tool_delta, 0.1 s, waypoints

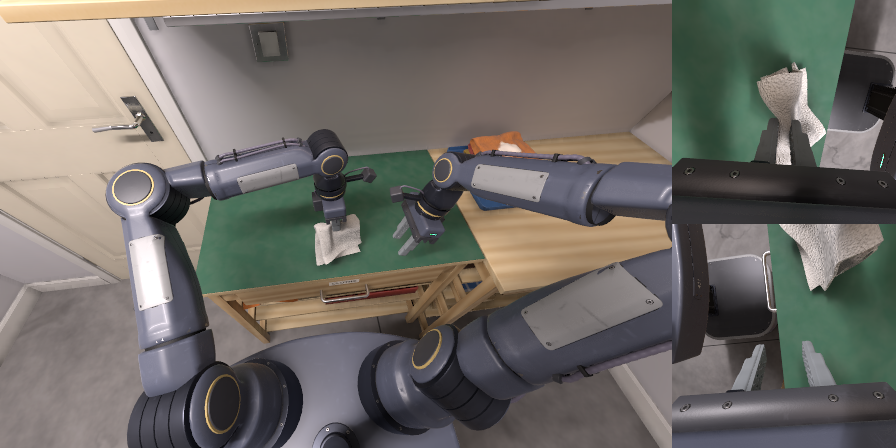R 161 535 325, -29 95 -10, -11 7 99, 41. L -1 533 382, 8 100 -2, 15 -3 -99, 13. Base. Head -7 54. Camera 1450, 0 81 58, 100 0 0

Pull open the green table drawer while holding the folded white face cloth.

R500499500 L494516473502499502496 E501500
